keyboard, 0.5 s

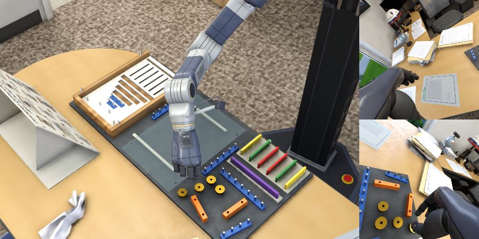R -5 1088 741, 1 100 -6, 11 -6 -99, 4, tips 15 34 125, 16 60 126, 6 44 74, -10 40 66, -22 39 60. L 497 776 638, 0 100 0, 58 0 82, 96, tips 15 12 123, 21 -106 124, 4 -106 125, -13 -107 122, -28 -104 102. Base. Camera 1189, -3 76 65, 100 4 0

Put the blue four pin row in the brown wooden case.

R> d76 f4 s105 k1 q15
